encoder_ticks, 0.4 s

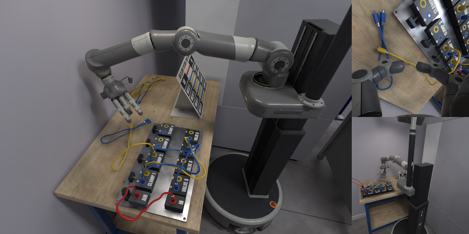R joints 0 73 9 35 -137 -117 95, 720 86 154, -39 19 -90, -53 75 39, 22, tips 0 -23 158, 30 125 157, 0 21 160, -30 123 158. Torso joints 867. Base. Camera 430 793 747, 6 -76 -65, -100 -6 -2
2052,2876,2155,2442,491,717,3134,22,0,-23,158,30,125,157,0,21,160,-30,123,158,867,0,0,2048

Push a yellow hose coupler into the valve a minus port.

1966,2856,2003,2544,409,945,2776,22,0,-23,158,30,125,156,0,21,160,-30,124,157,867,0,0,2048
